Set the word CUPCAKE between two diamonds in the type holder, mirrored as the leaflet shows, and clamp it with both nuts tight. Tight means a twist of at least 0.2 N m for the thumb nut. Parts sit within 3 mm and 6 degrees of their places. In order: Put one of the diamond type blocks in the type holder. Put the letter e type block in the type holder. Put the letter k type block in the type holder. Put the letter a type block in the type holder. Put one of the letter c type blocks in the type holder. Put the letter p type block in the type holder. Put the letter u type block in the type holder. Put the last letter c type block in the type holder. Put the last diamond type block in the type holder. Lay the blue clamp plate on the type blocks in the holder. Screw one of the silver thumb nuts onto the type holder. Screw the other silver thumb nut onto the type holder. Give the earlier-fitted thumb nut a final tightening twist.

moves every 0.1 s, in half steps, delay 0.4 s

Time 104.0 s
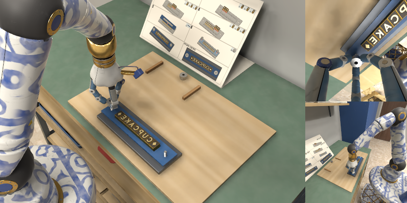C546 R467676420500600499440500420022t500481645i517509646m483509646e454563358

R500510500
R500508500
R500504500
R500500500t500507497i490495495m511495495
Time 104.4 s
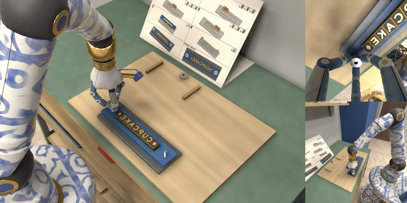C546 R467679420500600499440500420022t500481645i517509646m483509646e456564359

Rt500508497i489494495
hold
hold
hold
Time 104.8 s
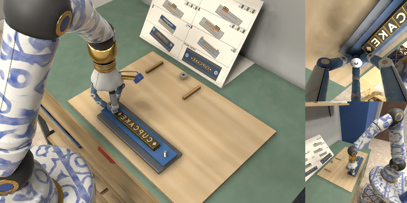C546 R467680420500600500440500420022t500481645i517509646m483510646e457565360

hold
R500500500500522500500
R500500500498550501500
R500500500497582500500
R500500500497606500500i488494494m512494494
R500500500500620500500t500508496i487494494m512493494
R501500502500622500500
R501500502498622501500
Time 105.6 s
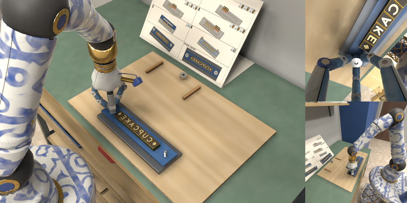C546 R467680420499600499422499437022t500481645i517509646m484510646e456564361

R501500502498622501500
R501500502498622501500
R501500502497622500500
R501502502497622500500
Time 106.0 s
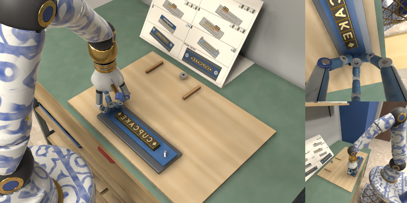C546 R467680420499600500402499518022t500482645i517509646m484510646e451563363

R501502502500620500500
R501500502500622500500
R503500500500622500500
R503502500499622498500
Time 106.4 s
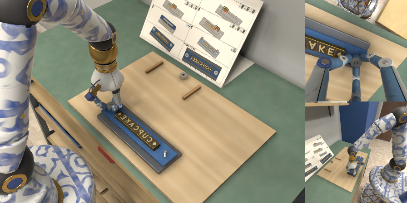C546 R467680421499600500452500588022t500481645i517508646m484509646e447562365

R503502500500622500500
R503500500498622501500
R503500500498622501500
R503502500499622498500
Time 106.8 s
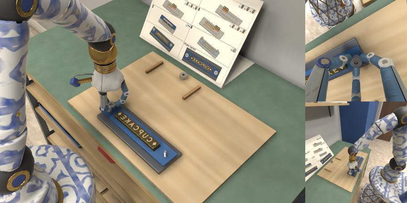C546 R467680420500600501537499593022t500481645i518508646m485509646e443562366

R503502500499622498500t500510496i487496494m510494495
R503502500500622500500
R503502500500620500500
R503500500499622498500
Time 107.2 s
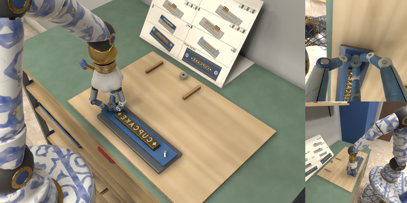C546 R467680420500600501595500530022t500480645i517508646m484509646e440562368

R503502500499622498500
R503502500500622500500i490495495m512495494
R502500499500622500500
R502502499499622498500
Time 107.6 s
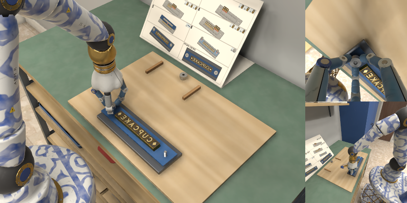C546 R467680420501600500584500445022t500480645i516508645m483508646e437562370

R503502500499614498500
R503500500500572500500
R503500500500528500500i491493495m514494494
hold
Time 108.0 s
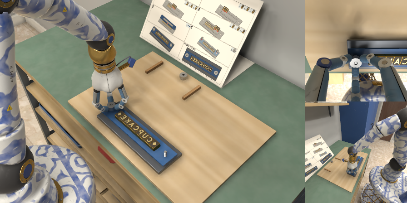C546 R467680420500600500510500401021t500481645i515509645m482508646e434562372

hold
R502502499500496500500t500506497i493494496m511495495
R502502499500492500500t500502499i497498499m504498499
R502500499500474500500t500499500i500501500m499500500
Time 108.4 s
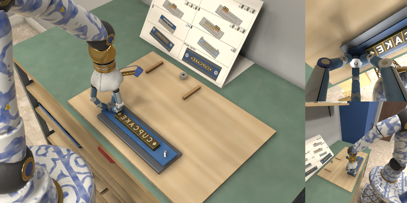C546 R467680421500600499467500406021t500482645i515509646m482509646e432562373

R503500500500452500500t500499500i501501500m499501500
R503498500500422500500t500498500i502500500m499502500
R500496500500396500500t500499500i502500500
R500494500500384500500
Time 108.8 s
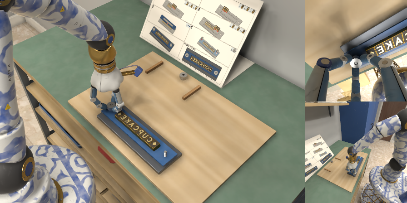C546 R467680420500600500471500404023t500481645i516510646m482509646e432562373

R500494500501382502500
R500496500501382502500
R499498498500382500500
R500500500500380500500
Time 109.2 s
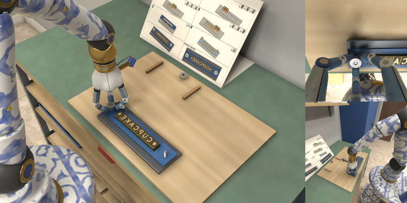C546 R467680421501600499531499405027t500479645i517510646m480511646e434562372

R500500500501382502500
R502500499501382502500
R502500499500382500500
R500500500500382500500
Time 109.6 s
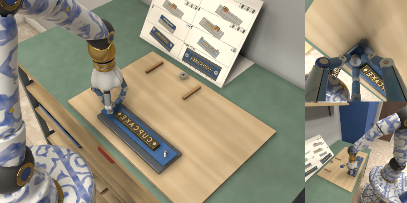C546 R467679421501600500593499462027t500478646i518511646m480511646e436561369

R500500500501382502500t500501499
R500500500501382502500
R500500500502382499500
R500500500502382499500
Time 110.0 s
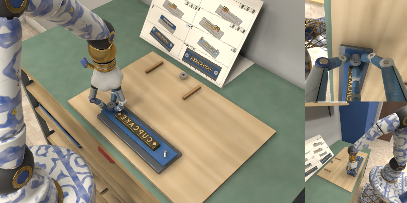C546 R467679421500600500589500545028t500478646i518511646m480511646e439561368

R500498500500382500500t500501500
R500498500500382500500
R500500500500382500500
R500500500501382502500
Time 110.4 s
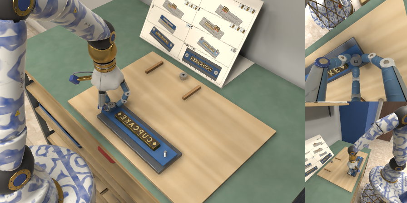C546 R467679421500600501524499597027t500479645i518511646m480511646e442561367

R500500500501382502500t500499500
R500500500502382499500i499499499
R500500500502382499500t500500501
R500500500502382499500t500501500
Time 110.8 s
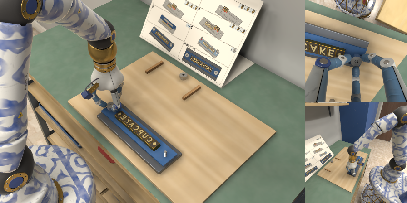C546 R467679421500600500442500581027t500479645i518511646m480511646e445562365

R502502499500382500500
R500502500500382500500i499499500
R498502501503390500500
R500500500503430500500
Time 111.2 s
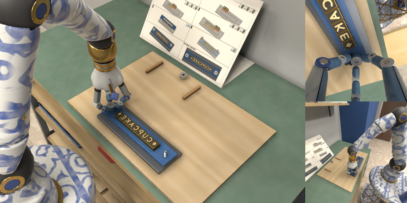C546 R467679421500600500400500509027t500479646i518511645m480511646e448562363

R500500500500474500500
R500500500500496500500
hold
hold
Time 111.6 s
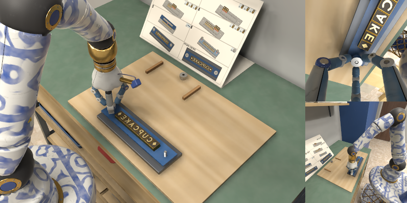C546 R467680421500600500424500434027t500480645i518511646m480511646e453564362

R500500500500502500500t500499502i500499501m502499501
R500500500500504500500t500502501i498498501m504498500
R500500500500508500500t500503501
R500500500500512500500t500502499i497498498m504498498
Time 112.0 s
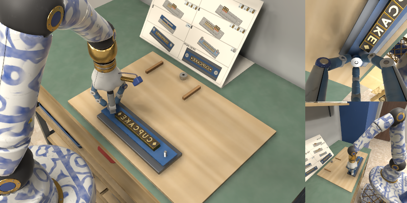C546 R467680420500600500428500431027t500480645i518511646m480511646e454564361

R500500500500528500500t500504498i492496496m509495496
R500500500498550501500t500508496i487493493m513492493
R500500500498580501500t500508496
R501500502500602500500t500508496
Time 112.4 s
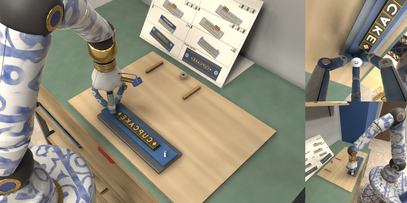C546 R467680420500600500425500434024t500481647i518510647m482510647e454564361

R500498500499614498500
R500498500497616500500
R501500502498616501500i487495494
R503500500500616500500
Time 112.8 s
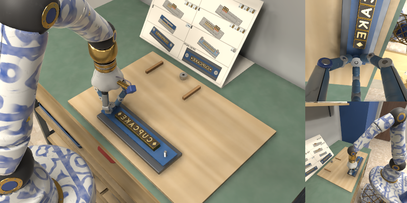C546 R467680420499600500404499472021t500482645i517509646m484509646e452563362

R502498499500616500500
R501500502498616501500
R501500502498614501500
R501500502497616500500
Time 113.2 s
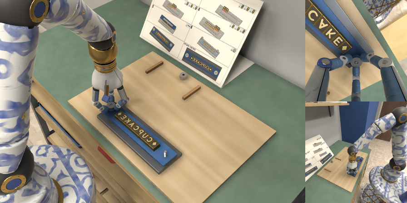C546 R467680420499600500415499553021t500482645i517509646m484509646e448562364

R503500500499616498500
R503500500500616500500
R502498499500616500500
R503500500500616500500m510493495
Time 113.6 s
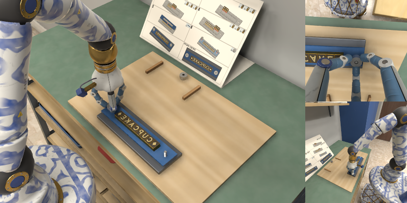C546 R467680420499600500483500599021t500481645i517509646m484509646e444562366

R503500500499614498500
R503500500499614498500
R503500500500616500500
R502500499500616500500
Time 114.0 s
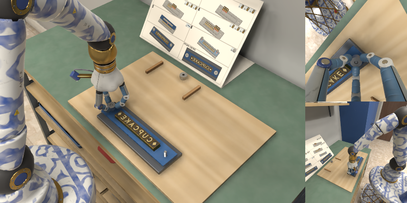C546 R467680420500600501563500578021t500481645i517508646m484509646e441562367

R502500499500616500500
R503500500500616500500
R503500500500616500500
R503500500498616501500
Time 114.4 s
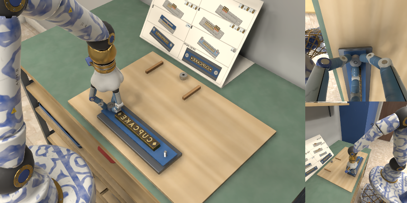C546 R467680421500600501600500505021t500480646i516508646m483507646e438562369

R502500499498616501500t500510496i490496495m512495494
R502500499499614498500
R503500500499616498500
R503500500499612498500
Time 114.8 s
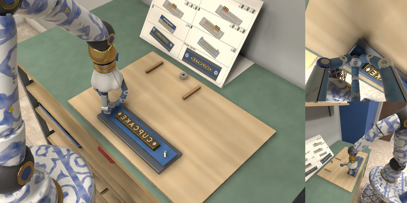C546 R467680420500600500570500429021t500480646i515508645m482507646e436562370

R503500500500592500500
R502500499500570500500t500508496i491493495m514494493
R502500499499560498500e477504513
R502500499499554498500
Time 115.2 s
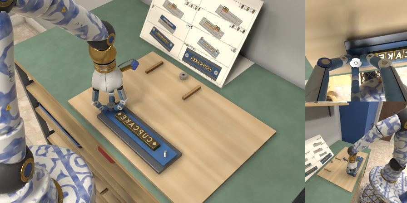C546 R467680421500600500494500400021t500481645i515509645m482508646e433562372

R503500500499534498500
hold
R504498499500502500500
hold
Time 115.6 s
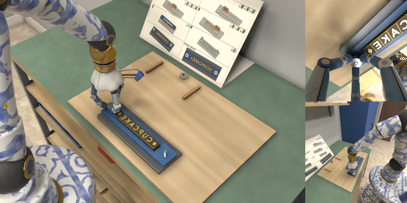C546 R467680421500600500445500417021t500482645i515509646m482509646e430562374

R500500500
hold
hold
hold
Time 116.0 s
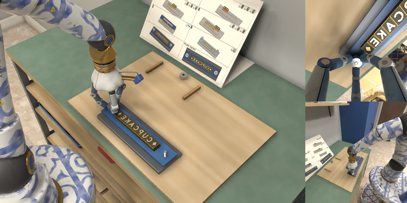C546 R467680421500600500436499423021t500482645i515509646m482509646e425564377

R503498500500498500500t500506497i491494495m511494495
R504498499500492500500t500503499i496498498m505497498
R504498499500476500500t500499500i501500500m499500500e497500503
R504498499500454500500i501500500m500501500
R502498499500422500500t500498500i502500500m500501499
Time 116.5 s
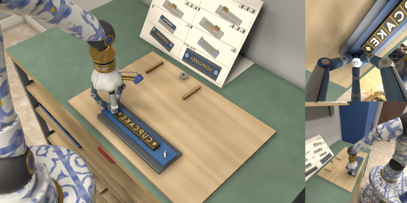C546 R467680421500600499437499423021t500482645i516509646m483509646e425564377

R500498500500396500500m501501499
R499498498500386500500
R500498500500384500500
R500498500501384502500
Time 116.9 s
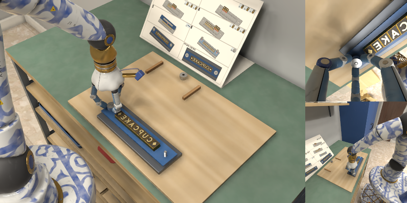C546 R467680421500600499457499410025t500481645i517510646m480510647e425564378

R499498498501384502500
R499500498501384502500
R500500500500384500500
R500500500500384500500t500501499
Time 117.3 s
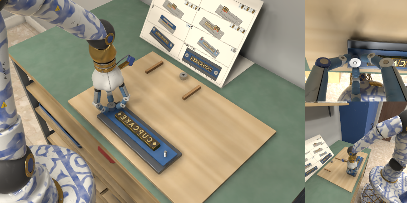C546 R467680421501600499537499407027t500479645i518510646m480511646e429562375

R500498500500384500500
R502498499501384502500t500502499
R502500499501384502500
R502500499500384500500
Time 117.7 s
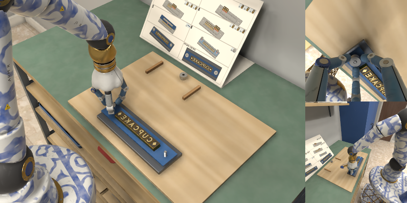C546 R467680421501600500594499466027t500478646i518510646m480511646e432562372

R500500500500382500500t500502499
R500500500500384500500
R500500500500384500500
R500500500501384502500t500502500
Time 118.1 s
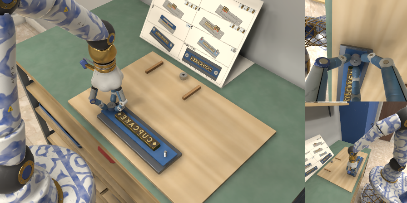C546 R467680420500600501588500548027t500478645i518510646m480511646e435561370

R500500500501382502500
R500500500500382500500
R500500500500384500500e506502498
R500500500500384500500
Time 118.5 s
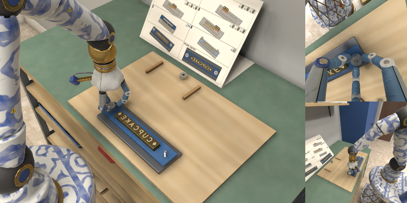C546 R467680421500600500522500598027t500479645i518511646m480511646e438561369

R500498500502384499500
R500498500502384499500t500499500i499498499
R500500500500384500500t500499500
R500502500500384500500
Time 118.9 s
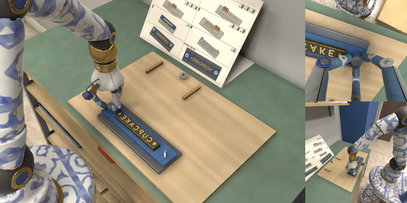C546 R467680420499600500441500581027t500480645i519511646m480511646e440562368

R500502500501384502500
R500502500501384502500
R500502500502392499500
R500502500502430499500i500501500
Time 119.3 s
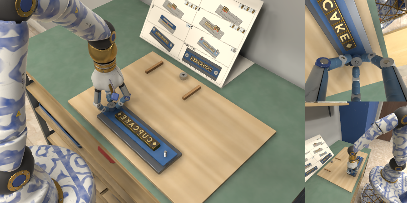C546 R467680420500600499400500510027t500480645i518510646m480511646e443562367

hold
R500500500500496500500
hold
Rt500499502i500500501m501500501
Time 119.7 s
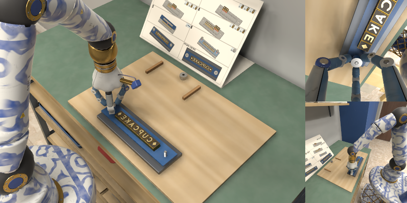C546 R467680420500600500423500436026t500480645i518510646m480511646e446562365

R500500500500502500500t500501502i498499501m503499501
R500500500500504500500t500502501i497498501
R500498500500508500500t500501500i499499500m501499500
R500498500500512500500t500503498i495497497m505497497
R500500500500528500500t500506497i491495495m510495495
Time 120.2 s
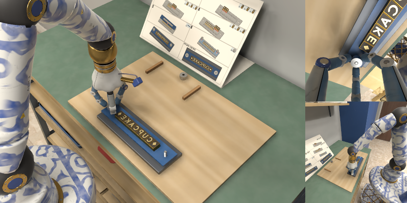C546 R467680420500600500427500432027t500479646i518511646m480511646e446562365

R500500500500550500500
R500500500500580500500
R500500500498602501500t500505498i490497496m508493496
R500498500498612501500t500506497i488497495m509492495
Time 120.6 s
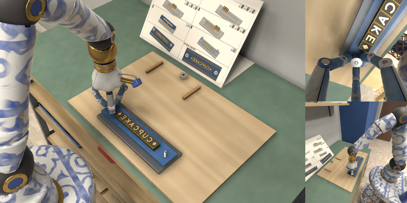C546 R467680420500600500422500438024t500481646i517509646m482510646e446562365

R501498502500614500500t500508497i487496494m510492494
R501500502500616500500m511492494
R501500502500616500500i486496494
R501498502497616500500
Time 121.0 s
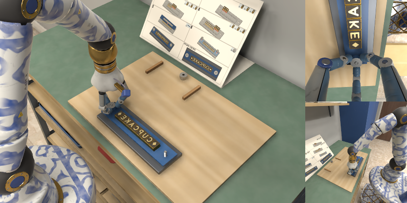C546 R467680420499600500400499494022t500482646i517508646m483511646e445562366

R501498502498616501500m510491495
R501500502500614500500
R503500500500614500500
R503500500499614498500
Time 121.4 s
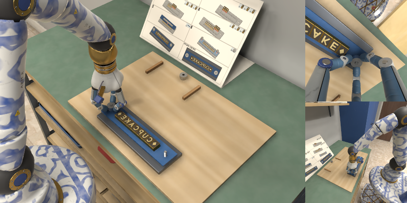C546 R467680420500600500429500570022t500482646i517508646m484511646e442562367

R504500502499616498500
R503500500500616500500t500508496i485497494m509492495
R503500500500616500500
R503500500500614500500e482500510
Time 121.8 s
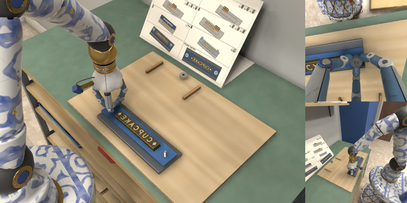C546 R467680420499600500505500600022t500482646i517508646m484510646e439562369

R504500499500614500500
R504500499500616500500i488496494m509493495
R503500497499616498500
R502500499499616498500
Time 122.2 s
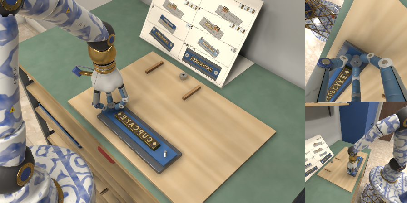C546 R467680421500600500577500563021t500481646i516509646m484509646e437562370

R502500499500616500500
R502498499500614500500i490495495
R502500499499614498500
R503500500499614498500
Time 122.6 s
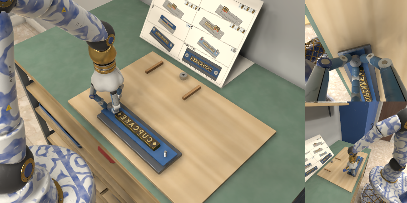C546 R467680421500600500599500485021t500480646i515509645m483508646e433562372

R503498500500614500500
R503500500500616500500
R503500500499616498500i492494495
R503498500499614498500
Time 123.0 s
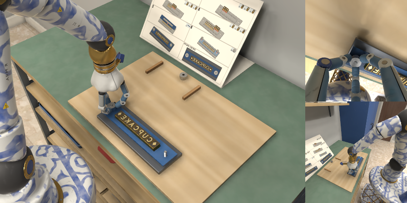C546 R467681420500600500555500416021t500480646i515509645m483509646e430562374

R503500500500606500500e465508521
R503500500500570500500i492493495m512492494
R503498500
hold
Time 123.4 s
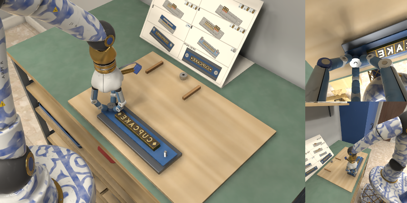C546 R467681420500600499475499403021t500481646i515509645m482509646e427563376

hold
R500500500500500500500
hold
hold
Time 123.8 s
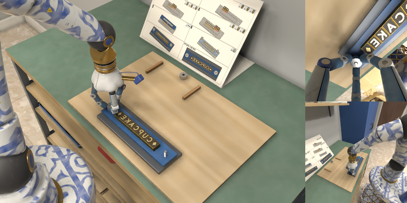C546 R467681420499600500438499422021t500482645i515509645m483510646e422564379

hold
R500500500500500500500
hold
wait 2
R503498500500496500500t500506497i494495497m507493496
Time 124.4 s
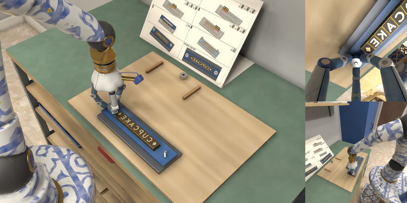C546 R467681420499600500437499422021t500482645i515509645m483510646e422564379

R504498499500490500500t500502499i498499499m502498499e494502505
R504498499499474498500t500499500i501500500m499500500e493502504
R503498500499454498500t500499500i502500500m500501500
R500498500500424500500t500498500i502500500m500501500
R500498500501398502500
